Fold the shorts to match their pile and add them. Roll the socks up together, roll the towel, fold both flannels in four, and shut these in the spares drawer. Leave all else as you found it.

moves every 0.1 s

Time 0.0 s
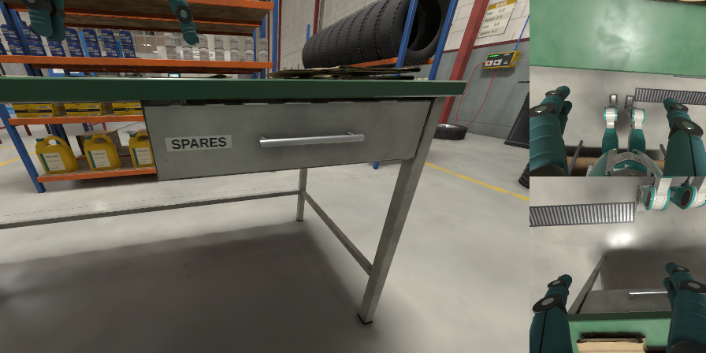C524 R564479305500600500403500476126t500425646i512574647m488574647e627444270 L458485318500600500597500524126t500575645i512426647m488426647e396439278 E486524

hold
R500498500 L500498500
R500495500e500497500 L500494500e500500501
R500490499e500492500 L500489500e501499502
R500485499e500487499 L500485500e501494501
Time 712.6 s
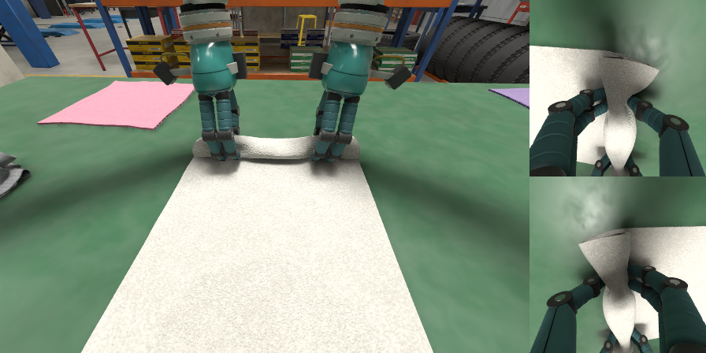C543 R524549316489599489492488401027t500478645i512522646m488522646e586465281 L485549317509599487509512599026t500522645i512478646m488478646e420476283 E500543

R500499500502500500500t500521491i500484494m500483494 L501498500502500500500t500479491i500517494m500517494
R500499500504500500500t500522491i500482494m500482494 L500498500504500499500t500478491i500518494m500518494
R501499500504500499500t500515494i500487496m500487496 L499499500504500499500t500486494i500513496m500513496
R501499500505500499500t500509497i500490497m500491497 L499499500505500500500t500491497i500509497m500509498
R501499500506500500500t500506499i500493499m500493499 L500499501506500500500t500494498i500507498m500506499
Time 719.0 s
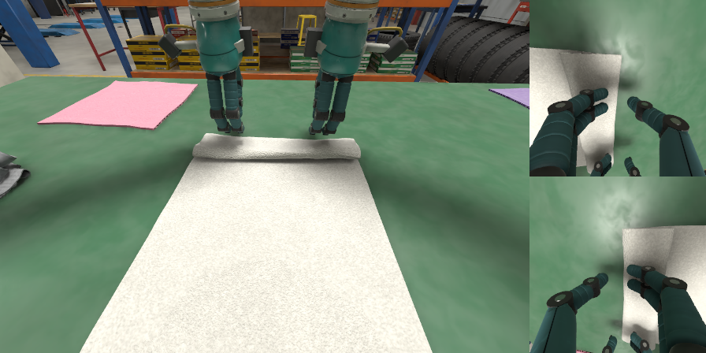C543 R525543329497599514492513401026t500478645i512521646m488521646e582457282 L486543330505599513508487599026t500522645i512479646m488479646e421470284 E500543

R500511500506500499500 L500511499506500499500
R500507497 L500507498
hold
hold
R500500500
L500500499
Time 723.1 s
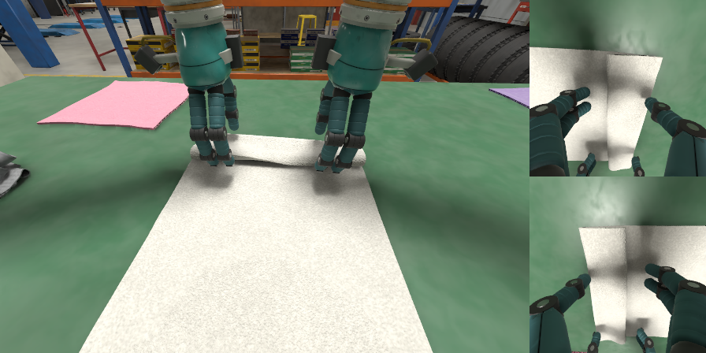C543 R523543311492600504491503400076t500453645i512546646m488546647e589455280 L485543315508600502509497600076t500547645i512454646m488454646e414470282 E500543

R501501509498500500500 L501501508498500500500
R501502508498500500500 L501501507498500500500
R500504507497500500500 L500503506497500500500
R500505505497500500500 L500506505497500501500
R500506504497500500500 L500507503497500501500
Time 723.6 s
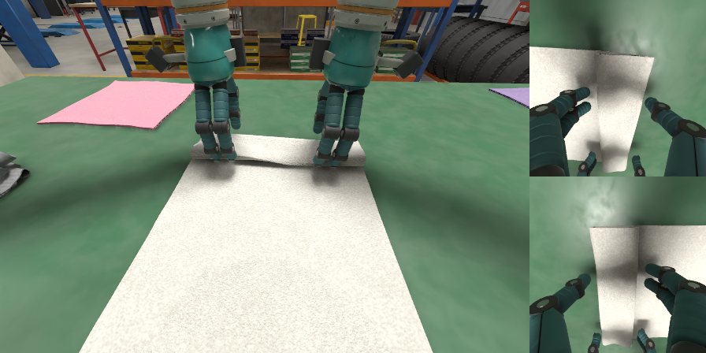C543 R524545315492600499491498400076t500453645i512546646m488546647e587458281 L485545318508600498509502600076t500547645i512454646m488454646e417471283 E500543

R500506503497500500500 L500506502497500500500
R500506501497500501500 L500506502497500500500
R500505501498500501500 L500505501497500500500
R500504501498500500500 L500504500497500500500
R500504500497500500500 L500504500498500500500
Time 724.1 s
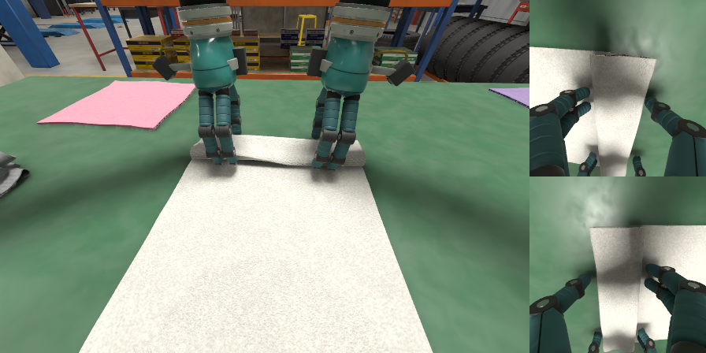C543 R523548316491599494492493401076t500453645i512546646m488546647e585461281 L485548319508599492509508599076t500547645i512454646m488454646e420474284 E500543

R500504500 L500504501498500501500
R500503500498500500500 L501503500498500501500
R500502500 L501501500
hold
hold
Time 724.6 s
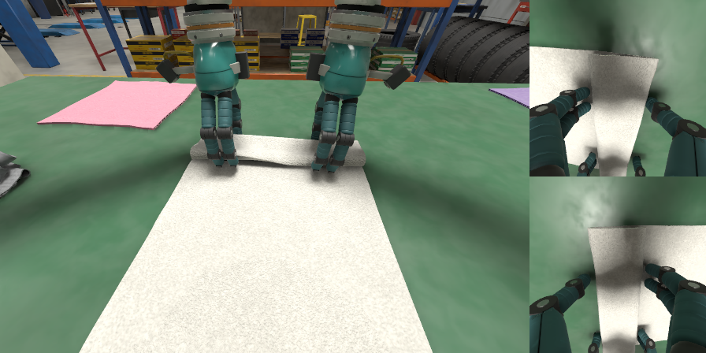C543 R524549316491599491491490401076t500453645i512546646m488546647e584463282 L485549319507599489509510599076t500548645i512454646m488454646e421475284 E500543

hold
R500501501499500500500t500504500i500496500m500496500 L500501501499500500500t500495500i500505500m500504500
Rt500505500i500495500m500495500 Lm500505500
R500501501498500500500t500505500i500495500m500495500 L500502501498500500500t500494500i500505500m500505500
R500501501t500505500i500495500m500495500 Lt500495500i500505500m500505500
Rt500505500i500495500m500495500 L499502500498500500500t500495500i500505500m500505500
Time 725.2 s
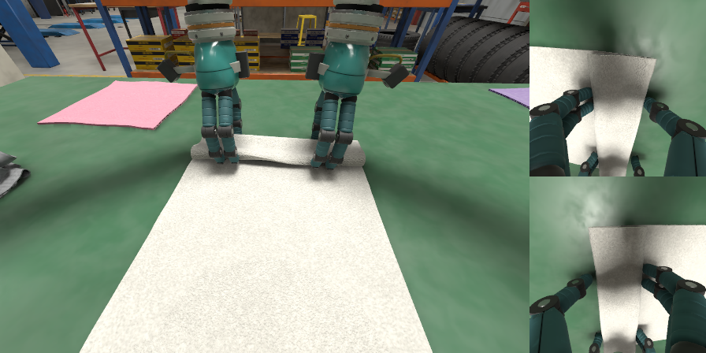C543 R524549317491599489491489401068t500456645i512541647m488541647e584463282 L485549320507599488509511599068t500544645i512459646m488459646e422475284 E500543

R500501500498500500500t500505500i500495500m500495500 L499502500t500495500i500505500m500505500
Rt500505500i500495500m500495500 L500502500498500500500t500495500i500505500m500505500
R501501501498500500500t500505500i500495500m500495500 L500502500497500500500t500495500i500505500m500505500
R501501501497500500500t500505500i500495500m500495500 L500502500t500495500i500505500m500505500
Rt500505500i500495500m500495500 L500502500497500501500i500505500m500505500
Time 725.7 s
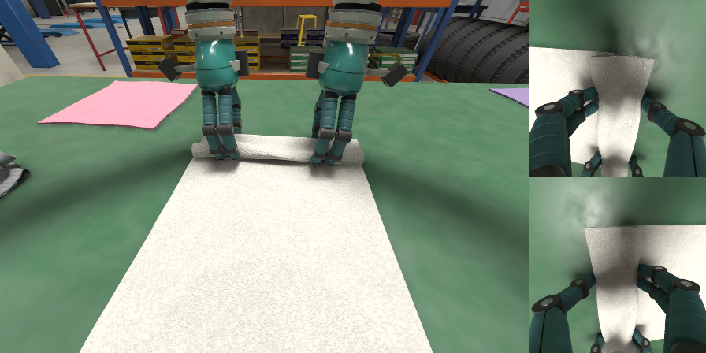C543 R524549317491599487491486401056t500461645i512534647m488534647e583464282 L485549320507599486509513599057t500540645i512466646m488466647e423475284 E500543

R500502501498500500500t500505500i500495500m500495500 L500502500497500501500t500495501i500505500m500505500
R500502501497500500500t500505500i500495500m500495500 L500502500497500500500t500495501i500505500m500505500
R500502500497500500500t500504501i500495500m500495500 L500503500496500500500i500505500m500505500
R500502500497500501500t500504501i500495500m500495500 L500503500t500495500i500505500m500505500
R500502499496500501500t500504500i500495500m500495500 L500504499496500501500t500495500i500505500m500505500
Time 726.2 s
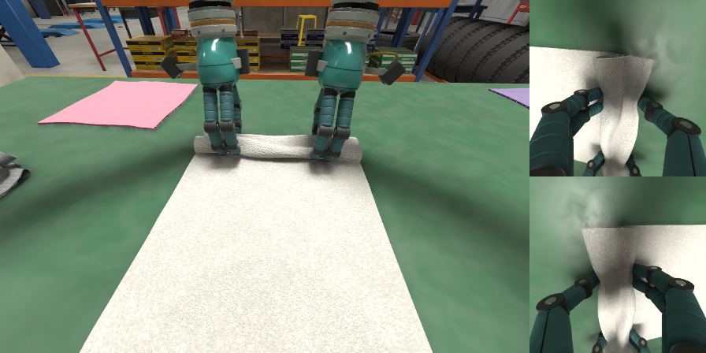C543 R524548318490598484491483402044t500467645i512528647m488528647e582465283 L485548321507598483509517598047t500536645i512472646m488472647e425475285 E500543

R500503498496500500500t500505500i500495500m500495500 L500504498495500501500t500495500i500505500m500505500
R500503498496500500500t500505500i500495500m500495500 L500504497t500495500i500505500m500505500
R501503498496500500500i500495500m500495500 L499504497496500500500t500495500i500505500m500505500
R500503497t500504500i500495500m500495500 L499504496496500500500i500505500m500505500
R500503497497500500500t500504500i500495500m500495500 L500505496496500500500t500496500i500505500m500505500
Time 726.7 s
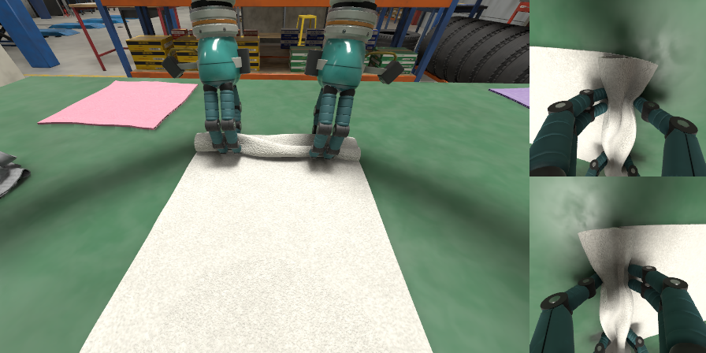C543 R523548317490597479491478403033t500472645i512522647m488521647e581466283 L485548321506597478509521597034t500531645i512479646m488479647e427476285 E500543

R501503496t500504500i500495500m500495500 L500504496t500496501i500505500m500505500
R501503496497500500500t500504501i500494500m500494500 L499504495497500501500i500505500m500505500
R500503496t500504501i500494500m500494500 L499504496497500501500t500497501i500505500m500505500
R500503497498500500500t500504501i500494500m500494500 L500504496497500500500t500496500i500505500m500505500
Rt500505500i500494499m500494499 Lt500496500i500505500m500505500
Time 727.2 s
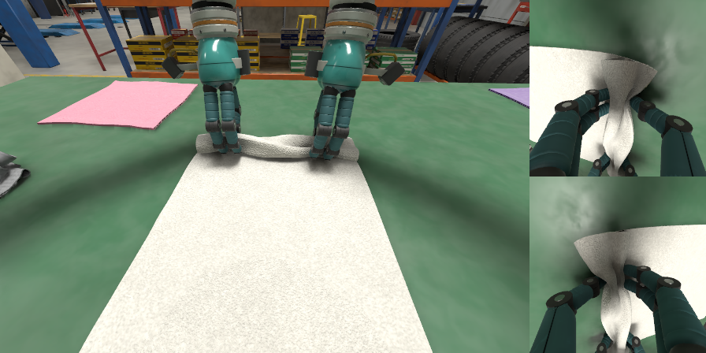C543 R524548316490597476491475403020t500478646i512515647m488515647e580466283 L485548320506597475509524597022t500525645i512486647m488486647e428476285 E500543

R500503498t500505500i500493499m500494499 Lt500496500i500505500m500505500
Rt500505500i500493499m500493499 Lt500497501i500505500m500505500
Rt500505500 Lt500497501i500506500m500506500
Rt500501499i500493499m500494499 Lt500496501i500506500m500506500
Rt500500499i500498499m500493499 Lt500495500i500507499m500507499
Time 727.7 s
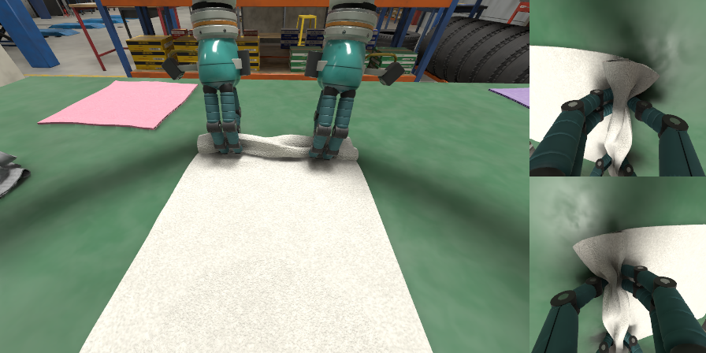C543 R523548316490596476491475404014t500481646i512512648m488511647e580466283 L485549319506597475509525596013t500521646i512491648m488491648e428476285 E500543

L499504499t500497500i500508499m500508499
Rt500501500i500497499m500498499 Lt500500499i500508499m500508499
Rt500509497i500490496m500492496 Lt500491497i500509496m500509496
Rt500518493i500484493m500486493 Lt500481493i500516492m500516492
R500501500503500500500t500525489i500479490m500481490 L500502499503500500500t500473489i500521488m500521488
R501500499507500500500t500522490 L500501499507500499500t500475489
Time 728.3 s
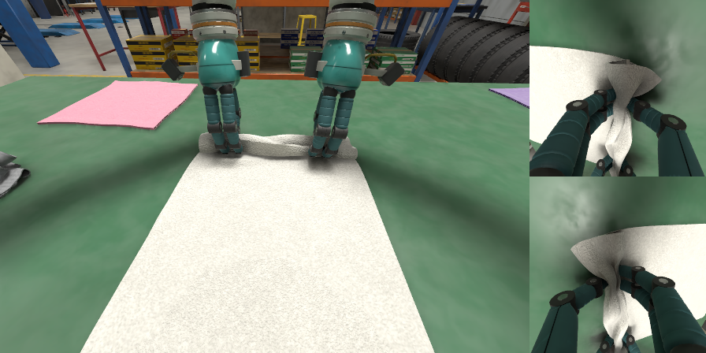C543 R523548316490597477492476403007t500483644i512506645m488507646e581466283 L485549319506597476509523597005t500518645i512495647m488495648e427476285 E500543

R501500498509500500500i500485493m500483492 L500499499509499499500i500519489m500519489
R501500498511500500500 L500498499510499498500
R501499498512500500500 L500498499512500498500
R500498498512500500500 L499498498513500498500
R500499497513500500500 L500498498513500498500i500519490
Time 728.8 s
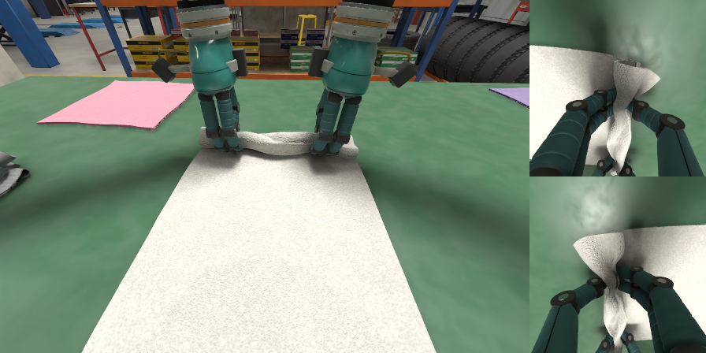C543 R523547315490599498492497400005t500483644i512505645m488506645e587460281 L485548319509600497509502600004t500517645i512496647m488496647e417473283 E500543

R500499497514500500500 L500498497513500497500
R501498496514500501500 L499499496513500497500
R500499495514500501500t500521490e507490496 L499499495513500497500
R500499495514499501500 L499499495514501497500
R500499495514499501500 L499499495514501497500
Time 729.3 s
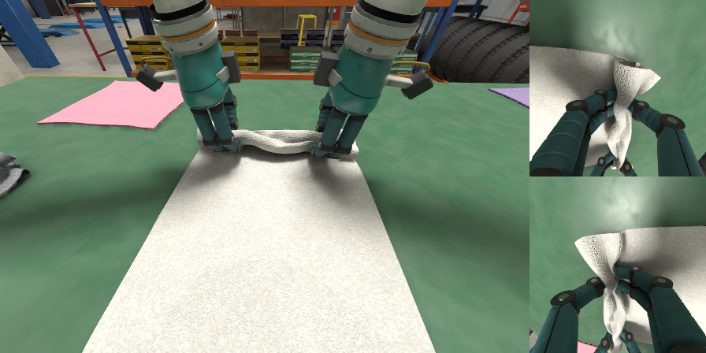C543 R523546314489596525492524403005t500483645i512504644m488505645e592455278 L485546317515596523509476597004t500517645i512496647m488497646e408472280 E500543

R501500494514500500500 L499500494513500497500
R500500494514500500500 L499500494513500497500e490503495
R499499494513499501500 L499500494513501497500
R500499494513499501500 L499499494513501498500
R500499494513499500500 L499499494512500498500m500517491
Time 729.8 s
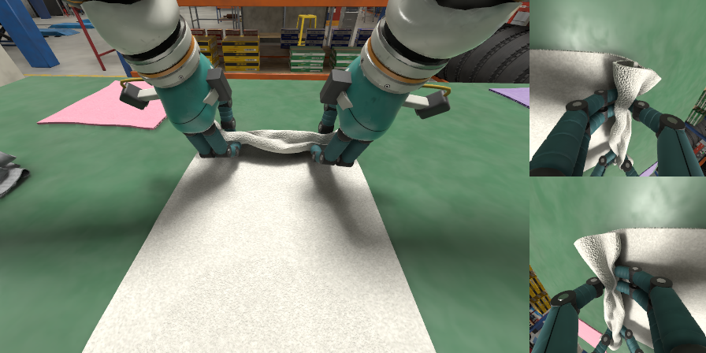C543 R523545311488587549493548413004t500482645i512503643m488504644e595459277 L485546314520587546508452587004t500518645i512496646m488497646e402474277 E500543

R500500494512499500500i500488495e500510500 L500500494511500498500
R500500494510499500500 L500500494511501498500
R500500494509500501500 L499500494510501498500
R499501496506500501500
Rt500523489 L500500499
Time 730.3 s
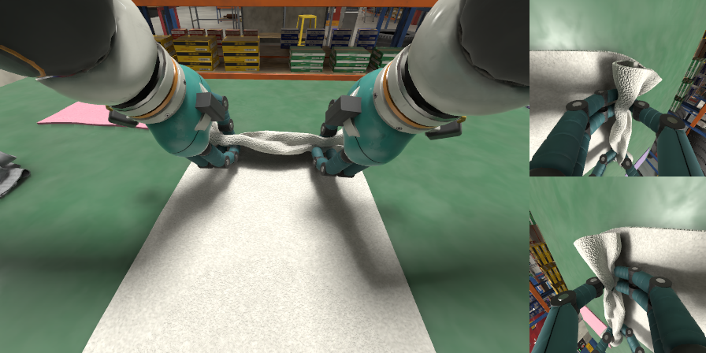C543 R523545308487577563493563422004t500482645i512503643m488503644e595465277 L485545312523577560507438578004t500518645i512497646m488497646e399480274 E500543

R500500500
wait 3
L500501500
hold
L499501500
L499501500501500500500
hold
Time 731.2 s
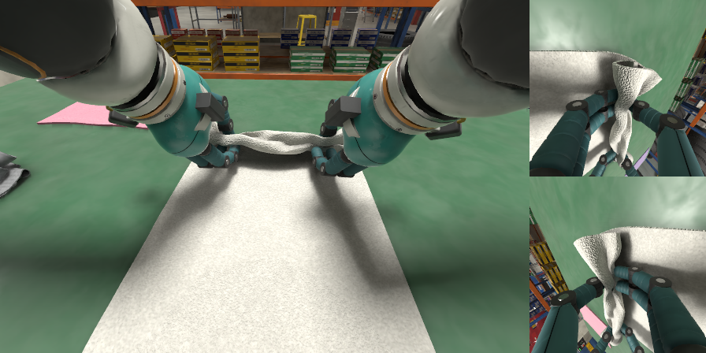C543 R523544308487577563493563422004t500482645i512503643m488503644e595465277 L484545312523577560507437578004t500518645i512497646m488497646e399480274 E500543

hold
R500502502497500499500 L500501502497500500500
R500504504494500499500 L499502504493499501500
R500503505492501500500i500488495 L499502505492499502500e505489505
R500502504492501500500 L500502504493500501500e505490505
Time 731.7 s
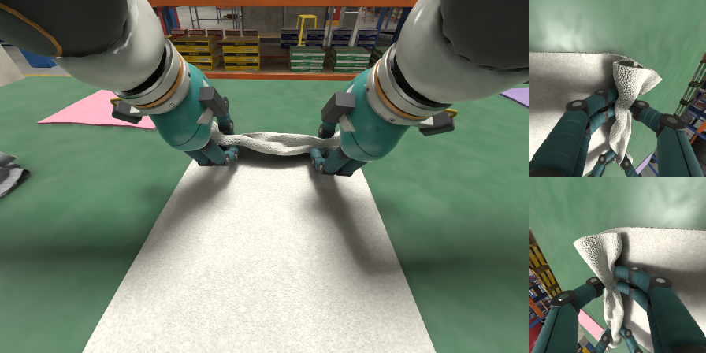C543 R523546310488581557493556418004t500482645i512503644m488503644e595463277 L484546313521581554507444582004t500518645i512497646m488497646e400477275 E500543

L500501502496500500500
hold
hold
hold
hold
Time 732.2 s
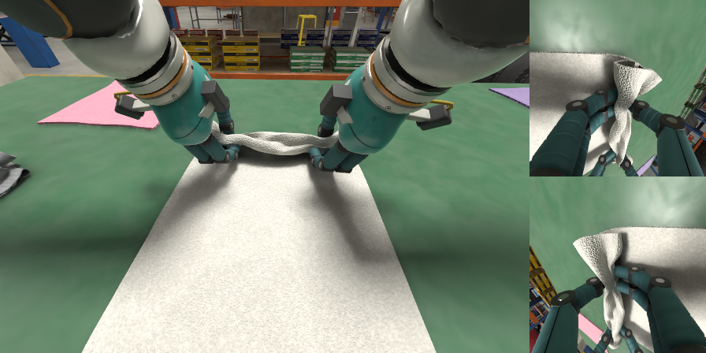C543 R523546310488583554493553416004t500482645i512503644m488503644e594461277 L484546314521583551507447584004t500518645i512497646m488497646e401476276 E500543

R501499501498500499500t500522490i500489495m500488495 L500500500498499501500t500478490i500516492m500516492
R500498501495501499500t500514493i500499498m500498498 L500498500495499502500t500487494i500505496m500505496
R500498498493501500500t500500499i500514502m500513502 L500498498493499502500t500500499i500488500m500488500
R500500495491501500500t500493500i500521503m500520502 L500499495492499502500t500508500i500482500m500479500
R500500493490501499500t500491500i500521502m500520502e496489501 L500500493490500502500t500510501i500480500m500480500
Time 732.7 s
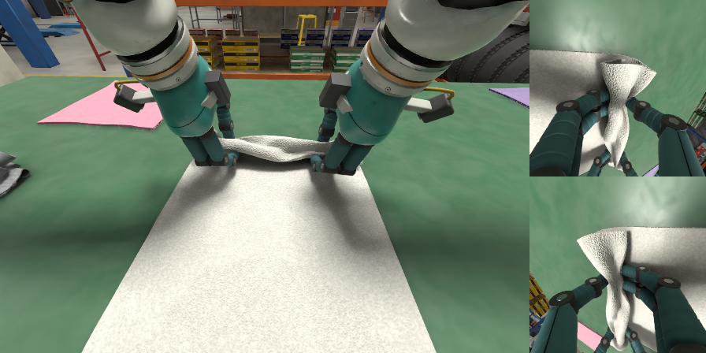C543 R523546308490590543492542410021t500479645i512517646m488517646e594459278 L484546312518589541508457590020t500521645i512484646m488484646e403473277 E500543

R499500493489500499500t500491501i500515501m500515501e496488501 L500500493489500502500t500510501i500483500m500483500
R499500493489500500500t500496500i500506500m500506500e497491500 L500500493489500502500t500504500i500492500m500493500
R499500492489500500500i500501500m500501500 L500501492488500502500i500498500m500499500
R499499492488500500500 L499499493488499502500t500499500m500501500
R499500492487501500500 L499499492488499502500t500495499i500504499m500504499
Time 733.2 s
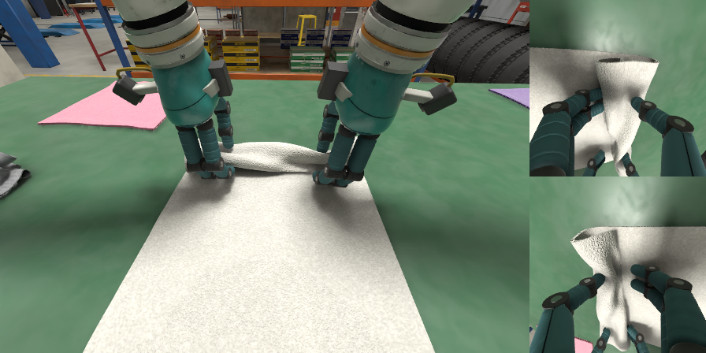C543 R522546304490597523492522403035t500473645i512526646m488526646e592454278 L484546307514597521508478597036t500527645i512474646m488474646e405470279 E500543

R499499492488501499500m500499500 L500499491488500502500t500491498i500507499m500507499
R499498492489500499500 L500499492489500502500t500489497i500508498m500508498
R499498492490500500500 L500499493491500502500t500493498i500506499m500506499
R499499493493500500500 L499499493493500501500t500497500i500503500
R500500496496500500500 L500499496496500500500t500501501i500500501m500500501
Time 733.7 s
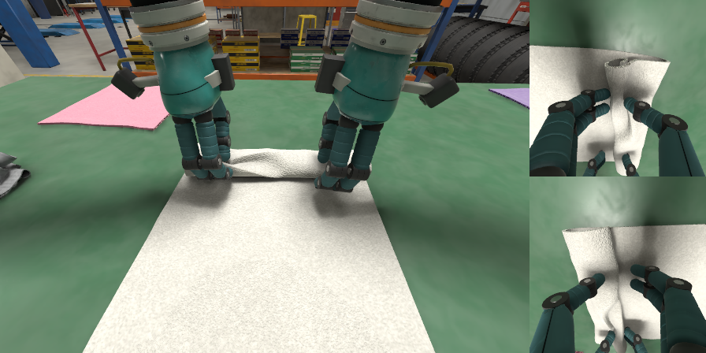C543 R522545299490599506491505400035t500473645i512526646m488525646e591454278 L484546303511599504508495600018t500517643i512481645m488482645e408470280 E500543

Lt500502502
hold
Lt500502501
hold
R500499500 Li500499501
R500495498 L499503499502500500500m500499501
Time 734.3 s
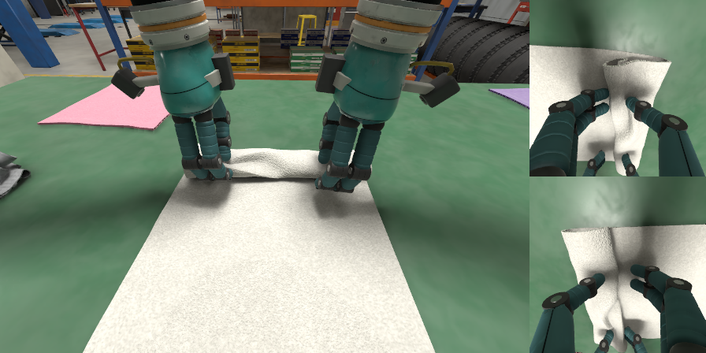C543 R522545299490599505491504400035t500473645i512526646m488525646e591454278 L484546303511599504508495600022t500520645i512480646m488481646e408470280 E500543

R501491498 L499506499
R503489499 L500506500500500500500
R504491500 L500504501498500500500
R503495501 L500502501498500500500
hold
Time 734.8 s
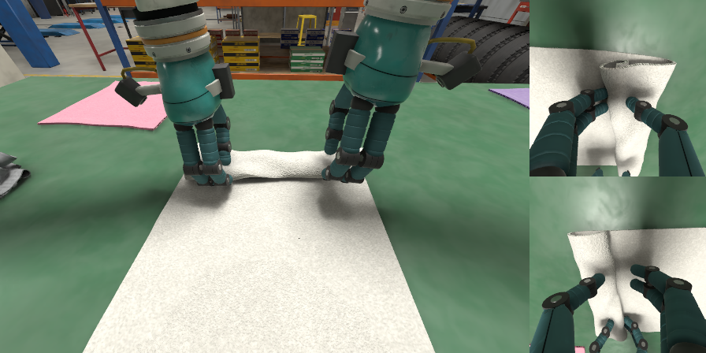C543 R523541299490599505491504400035t500473645i512526646m488525646e593451277 L483548303511599503509496600023t500520645i512479647m488479647e408471280 E500543

hold
Lt500501501
Lt500500501
R504499501 L500501500498500501500t500494498i500505498m500505498
R509497503 L500502500496500501500t500485494i500512496m500512496
R512497505 L501502500497500501500t500478490i500518493m500518493
R513498506e508495495 L500501500498500500500t500481491m500515494
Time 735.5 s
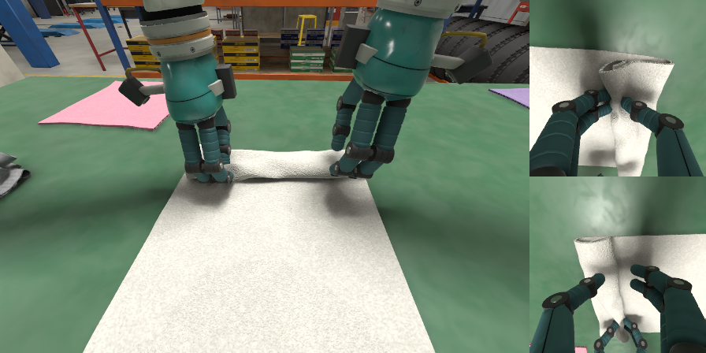C543 R526540300490599505491504400035t500473645i512526646m488525646e596451276 L484549303510600499509500600006t500510642i512488644m488487644e409472280 E500543

R512500506 L499500500498500500500i500512496m500513495
R510501506 L499501501t500487494
R507502504
R505502502 Lt500486494m500512496
R503501501 Li500511496m500513496
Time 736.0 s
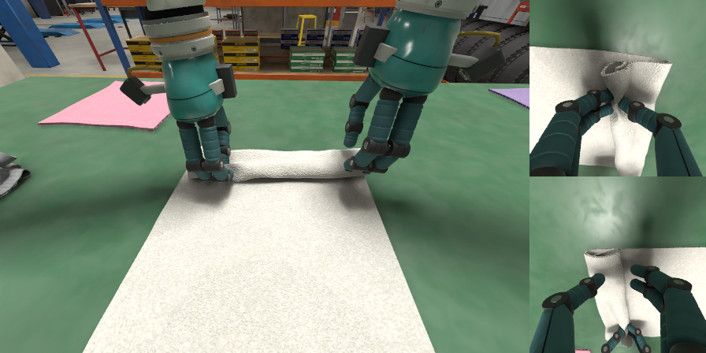C543 R531540302490599505491504400035t500473645i512526646m488525646e599450274 L483549303510599497509502600003t500509642i512489644m488488644e409472280 E500543

hold
Lt500485493i500512496m500514495
hold
Li500513495m500514494
Lt500484492m500515494
Rt500498500i500502500m500503500 L500501500
R497500502t500489500i500510500m500511500
R494500504t500482500i500518500m500519500
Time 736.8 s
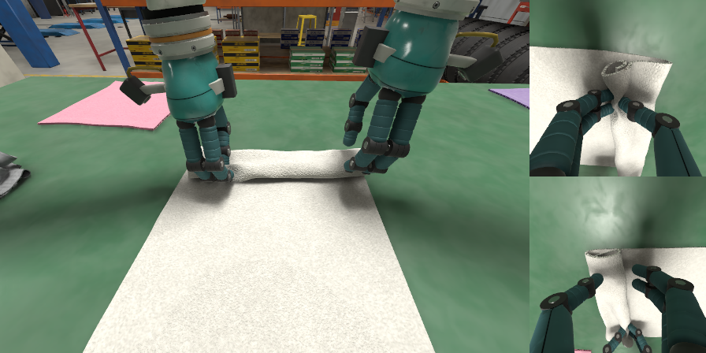C543 R531540303490599505491504400045t500468645i512530646m488530647e598450274 L483548303510599497508502600003t500509643i512490645m488488645e409472280 E500543

R493500505499500500500m500516500
R492500505t500490500
R492501505499500500500
R492502505
R493502505499500500500
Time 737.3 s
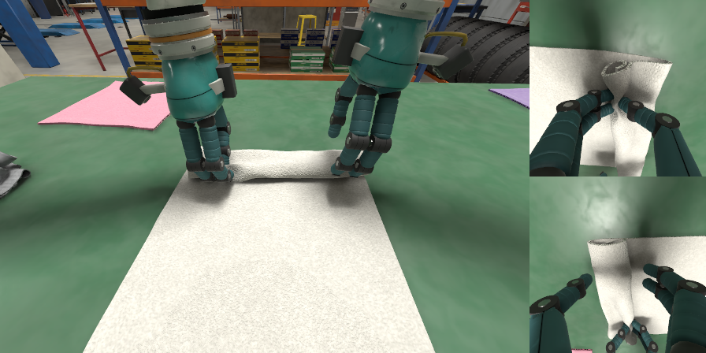C543 R526541305490599503491502400071t500455645i512543646m488543647e594452277 L483548303510599497508502600003t500509643i512490645m488488645e409472280 E500543

R494502506499500500500
R496503505499500500500
R498503504498500500500
R499505504
R500507504499500500500
